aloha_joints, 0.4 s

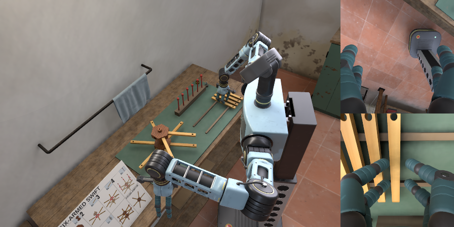R joints 45 105 -97 108 84 -38 -56, 222 -522 61, 0 0 -100, 49 87 0, 23, tips 19 -19 131, 19 20 131, -19 19 131, -19 -20 131. L joints 1 121 14 98 -57 99 -76, 390 418 482, 0 0 -100, 0 -100 0, 112, tips 19 66 131, 19 -66 131, -19 -66 131, -19 66 131. Torso joints 786. Base. Camera 199 839 1404, 20 -65 -73, -98 -17 -11
[0.023, 2.108, 0.241, 1.711, -0.995, 1.725, -1.323, 1.00, 0.019, 0.066, 0.131, 0.019, -0.066, 0.131, -0.019, -0.066, 0.131, -0.019, 0.066, 0.131, 0.780, 1.838, -1.699, 1.883, 1.474, -0.661, -0.979, 0.20, 0.019, -0.019, 0.131, 0.019, 0.020, 0.131, -0.019, 0.019, 0.131, -0.019, -0.020, 0.131, 0.786, 0.000, 0.000, 0.000]

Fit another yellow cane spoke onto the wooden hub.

[0.023, 2.108, 0.241, 1.711, -0.995, 1.725, -1.323, 1.00, 0.019, 0.066, 0.131, 0.019, -0.066, 0.131, -0.019, -0.066, 0.131, -0.019, 0.066, 0.131, 0.761, 1.776, -1.731, 1.824, 1.475, -0.605, -0.969, 0.19, 0.019, -0.017, 0.131, 0.019, 0.018, 0.131, -0.019, 0.017, 0.131, -0.019, -0.017, 0.131, 0.786, 0.000, 0.000, 0.000]
